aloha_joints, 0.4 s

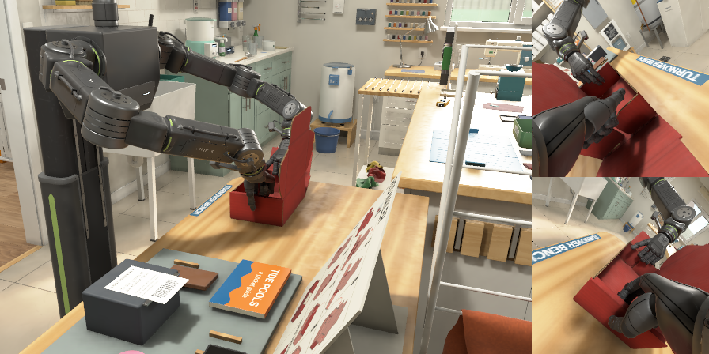R joints 76 40 -97 87 111 -48 -57, 508 -100 48, 1 0 -100, 1 100 0, 13, tips 13 27 104, 20 53 104, 5 53 104, -8 35 49, -18 34 46. L joints 63 41 -78 83 104 -59 -61, 509 120 39, -2 -2 -100, 1 100 -2, 0, tips 54 -80 67, 18 -41 60, 5 -42 62, -10 -39 57, -24 -38 51. Torso joints 759. Base. Camera 879 -1169 535, -29 89 -34, 95 31 2
[1.093, 0.716, -1.370, 1.449, 1.822, -1.036, -1.064, 0.00, 0.054, -0.080, 0.067, 0.018, -0.041, 0.060, 0.005, -0.042, 0.062, -0.010, -0.039, 0.057, -0.024, -0.038, 0.051, 1.324, 0.704, -1.699, 1.519, 1.941, -0.829, -0.990, 0.17, 0.013, 0.027, 0.104, 0.020, 0.053, 0.104, 0.005, 0.053, 0.104, -0.008, 0.035, 0.049, -0.018, 0.034, 0.046, 0.759, 0.000, 0.000, 0.000]

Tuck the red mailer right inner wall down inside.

[1.085, 0.700, -1.382, 1.418, 1.816, -1.042, -1.069, 0.00, 0.054, -0.080, 0.067, 0.018, -0.041, 0.061, 0.004, -0.042, 0.062, -0.010, -0.039, 0.059, -0.024, -0.038, 0.051, 1.326, 0.699, -1.697, 1.513, 1.945, -0.837, -0.987, 0.00, 0.015, 0.049, 0.095, 0.018, 0.043, 0.101, 0.004, 0.044, 0.101, -0.008, 0.035, 0.050, -0.018, 0.034, 0.045, 0.758, 0.000, 0.000, 0.000]
